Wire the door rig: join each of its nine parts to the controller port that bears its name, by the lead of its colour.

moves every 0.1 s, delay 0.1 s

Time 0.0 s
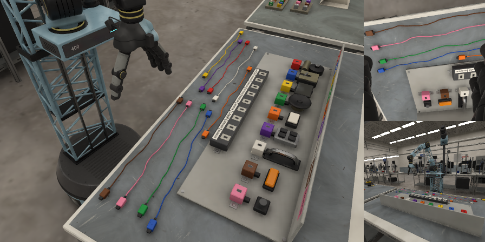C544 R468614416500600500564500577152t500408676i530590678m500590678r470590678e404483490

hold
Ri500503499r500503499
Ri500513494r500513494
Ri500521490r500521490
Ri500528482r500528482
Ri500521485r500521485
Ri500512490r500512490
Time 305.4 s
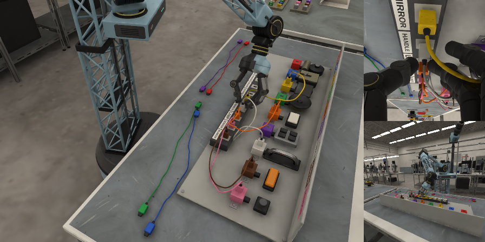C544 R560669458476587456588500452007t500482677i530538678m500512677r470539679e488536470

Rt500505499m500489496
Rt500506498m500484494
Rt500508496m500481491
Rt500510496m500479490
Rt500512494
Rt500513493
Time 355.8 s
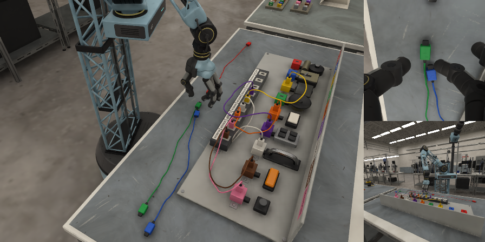C544 R516676475498600497590500456035t500467675i530578680m500525678r470566678e449513475

R500505497505501498500t500504500
R499508495507502496500
R499508495509502495500t500500501m500498499
R499508497509502496500t500503499i500500499m500492498r500501500
R499508497509502497500t500502500i500501499m500501500r500501499
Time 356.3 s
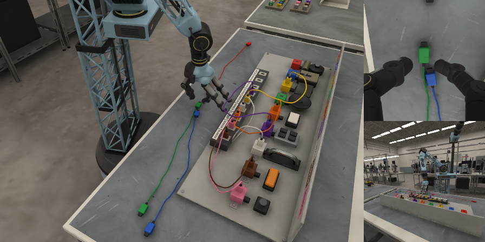C544 R516679473503600508588500453032t500470676i530624658m500525678r470624658e442519470

R500510498507502497500t500505499i500499501m500495499r500499501
R499512498504501498500t500501500i500502498m500505501r500501499
R499512499502500499500t500500501i500501499e495514490
R500511500m500504501
R500508500r500501499
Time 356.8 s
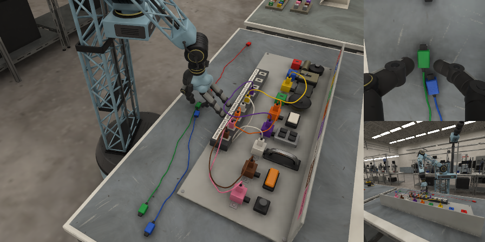C544 R516684473507599516588502452028t500473675i530624658m500524677r470624658e434529462

R500506500
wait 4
R500501500
R500502500i500501499
hold
Rm500501501
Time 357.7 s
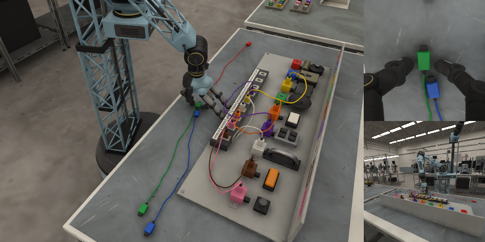C544 R516687472507598516588502452030t500472676i530624657m500526678r470624657e435531461

hold
Rt500500499
Rt500502499m500499500
Rt500505500m500495500
Ri500501500
hold
Rt500505500m500496500
Rt500505500m500496500
Rt500505500m500496500
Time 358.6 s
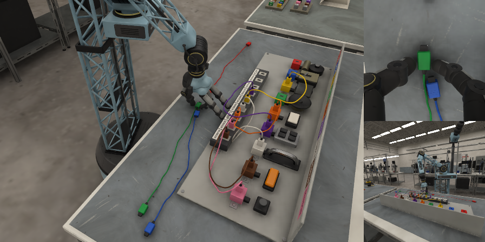C544 R516687473507598516588502452022t500476676i530625657m500521678r470624657e435531461

Rt500505500m500496500
R501502500t500503499m500497499
Rt500507497i500496504m500490496r500495504
Rt500511495i500493506m500483493r500493506
Rt500512495i500493506m500482492r500493506
Rt500512496i500492506m500482493r500492506
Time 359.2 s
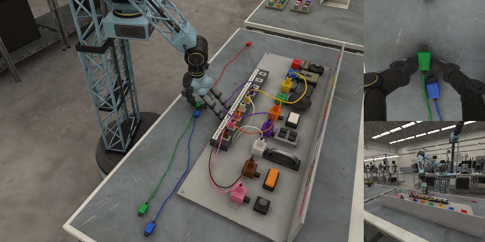C544 R516687473506598516588502452015t500479676i530622660m500518677r470621660e435531461

Ri500492506r500492506
Ri500492506r500492506
Ri500492505r500492505
Ri500492505r500492505
Ri500493504r500492505
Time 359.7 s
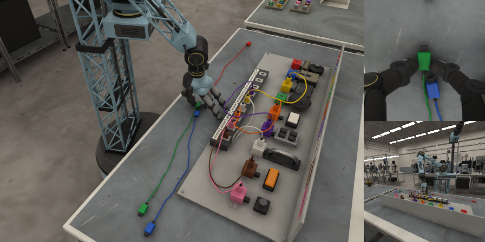C544 R516687473506598516588502452014t500479675i530609669m500517677r470608669e435531461

Ri500493504r500492505
R500499500i500494503r500492504
R500490500i500495503r500495502
R500477501t500510497i500495502m500485495r500497501e488487510
R501459503500500499500t500506498i500496502m500491497r500496502e481477518
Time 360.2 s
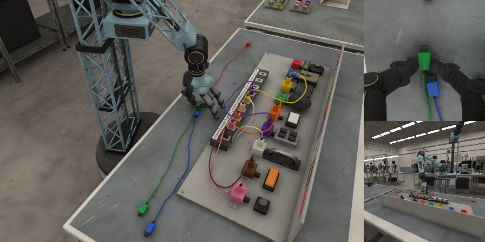C544 R516686472507598516588502452014t500480675i530600674m500517677r470598675e435530461

R503445508500500499500t500505498m500492497e477469525
R507440516500501497500t500507498i500497501m500489496r500497501e478465530
R511443527501501496500t500508497m500487495e481467531
R516453539501500495500t500509496m500485494e490471528
R521463549501500495500t500511496m500484493e500475525
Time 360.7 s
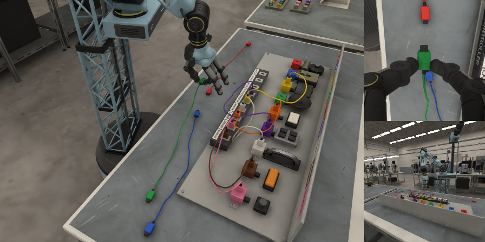C544 R519657480512598515587497451015t500479676i530594676m500518678r470594676e425515475

R525475556501501495500t500512496m500482493e511478522
R528483559502501494500
R531488559502500494500
R535490556502500494500e533484517
R541492551501501494500e538488514
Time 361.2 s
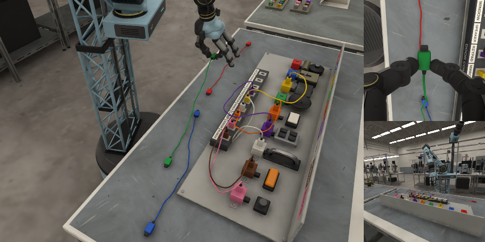C544 R533646509521597516586490450014t500480676i530594676m500517677r470594676e432502487

R546494544501501494500e537500501
R548504530501501494500e538516483
R548516517502500494500e540529469
R547526507501500495500e543537465
R545532501501501496500e547534474
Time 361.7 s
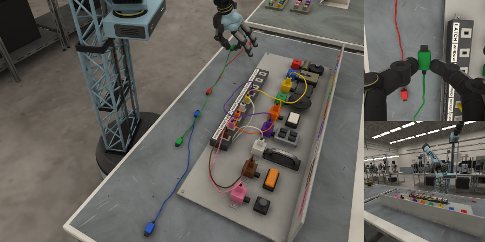C544 R554647525529594517584483449014t500480676i530594676m500518677r470594676e452504485

R542536496500501497500e549529485
R539538492
R535537491
R526529492e535515501
R517518494e523508503
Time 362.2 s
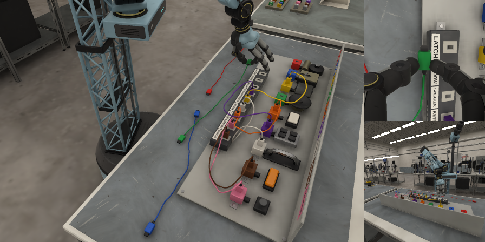C544 R576667523532593517584481449014t500480676i530594676m500518677r470594676e476521476

R508508497e511502503
Re504499503
Rt500507497m500488495
Rt500504498m500492497
hold
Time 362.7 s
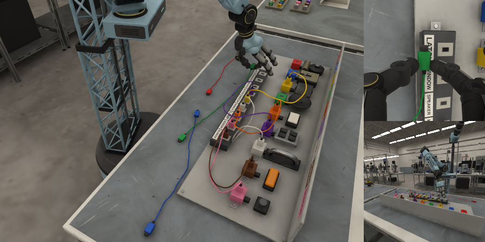C544 R579670522532593517583480449015t500480676i530594676m500518677r470594676e482523476

Ri500501500
R502502503501500499500r500501500
R504504508501499499500
R506508510501499499500
R507510510501499499500
R505509506
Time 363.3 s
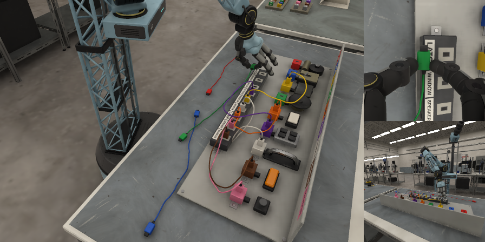C544 R581672524533593518584480449015t500479676i530595676m500518677r470595676e485524477

R503507502
R502505500
R501505500
R500504499505498497500
R499504498511497493500
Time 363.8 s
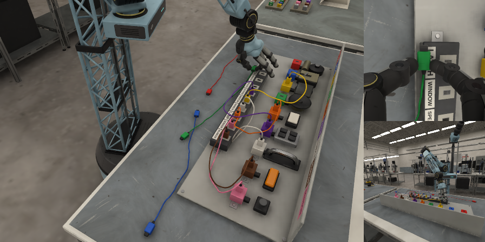C544 R582675526534592519584480449015t500479676i530595676m500518677r470595676e489526478

R498504496514497491500t500507498m500491497e461549448
R499504497514497491500t500508498m500489496e460554451
R501505499513497492500t500509497m500487495e460560455
R501505498513497493500t500510496m500485494e459564459
R500504497512498493500t500511496m500483494r500499500e461567465
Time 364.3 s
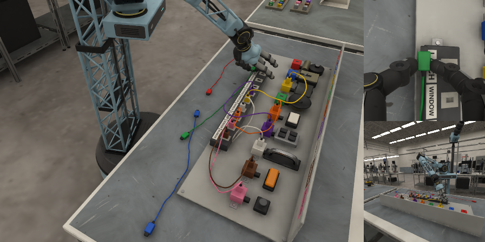C544 R582677526543582539584479450015t500479676i530595676m500517677r470595676e472548457

R500505498512498493500t500512496m500483494e462569470
R500505498512497493500i500499500e462570475
R500506498512497493500e465572481
R501507499512497493500e467574486
R501507500512498493500e469573491
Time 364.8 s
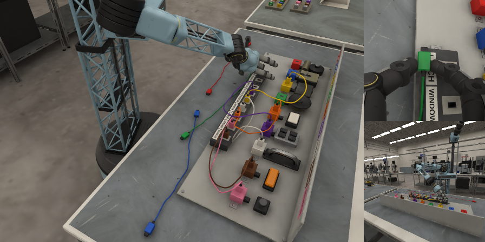C544 R582677525549568554584480450014t500479675i530594677m500517677r470594676e453580443

R501508500513497493500e472572496
R502508500513497493500e475573501
R502509500513497493500e479569505
R502508500509498495500e487547505
Re496521503
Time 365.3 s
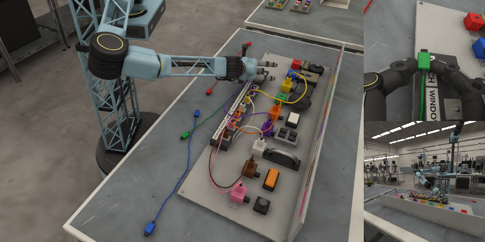C544 R582678524554546571584479449014t500479676i530594676m500517677r470594676e439615441

hold
hold
R500495502
R499484502t500521491i500504498m500470486r500504498
R500470497495499503500t500533482i500505498m500453470r500505498e503463495
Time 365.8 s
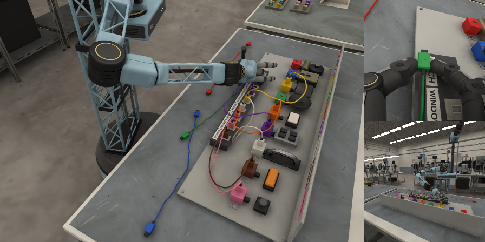C544 R582678524555542572583479449014t500479676i530594676m500517677r470594676e437619442

R500464489489499506500t500530485i500502499m500457474r500502499e507446495
R501470488483499508500t500524489i500497501m500465481r500497502e513435497
R501482490481500508500t500526488m500461478r500496502e518433501
R500488492480500508500t500529485i500498501m500456473e522434505
R500490493478500510500i500499501e528432510
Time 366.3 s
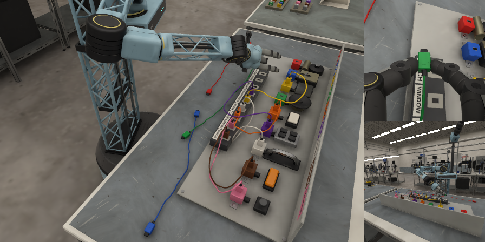C544 R582665520549561562586478454013t500480675i530595676m500517677r470595676e442593441

R500489492477501511500e531435514
R500489491475502513500t500533482m500452468e534444516
R500490489473503515500t500536480m500448464e539456517
R501492487472503517500e548457522
R501494488473504517500m500448463e554451530
